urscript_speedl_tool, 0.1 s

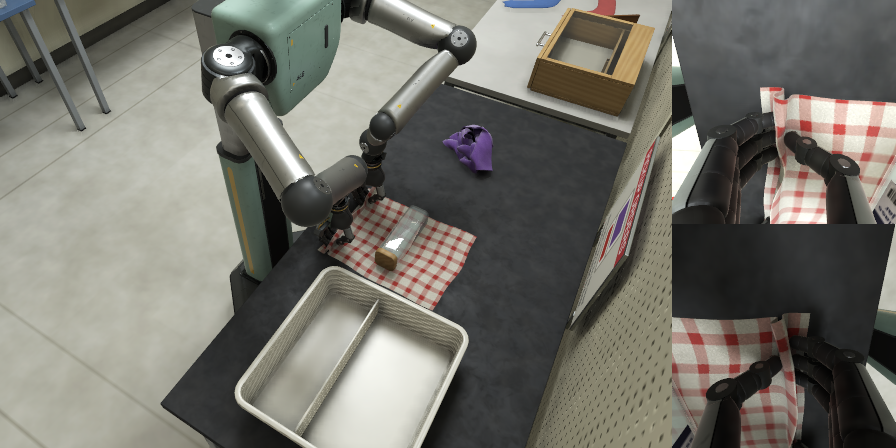R 0 1131 906, -3 100 2, -85 -3 52, 7, tips 0 -11 141, 23 15 144, 0 15 144, -23 15 144. L 102 1131 1071, -1 100 1, 84 1 -54, 4, tips 0 9 141, 23 -12 145, 0 -13 144, -23 -13 144. Base. Camera 1147, 0 76 65, 100 0 0

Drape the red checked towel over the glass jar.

speedl(in_tool([0.001, -0.013, 0.003, 0.00, 0.00, 0.00]), a=5) # right
rq_move(251) # right
set_thumb([0.000, 0.000, 0.000]) # right
set_index([0.000, -0.009, -0.003]) # right
set_middle([0.000, -0.010, -0.003]) # right
set_ring([0.000, -0.010, -0.003]) # right
speedl(in_tool([0.000, 0.011, -0.003, 0.00, 0.00, 0.00]), a=5) # left
rq_move(254) # left
set_thumb([0.000, -0.010, -0.004]) # left
set_index([0.000, 0.013, -0.001]) # left
set_middle([0.000, 0.009, -0.001]) # left
set_ring([0.000, 0.010, -0.001]) # left
set_base([0.000, 0.000, 0.00])
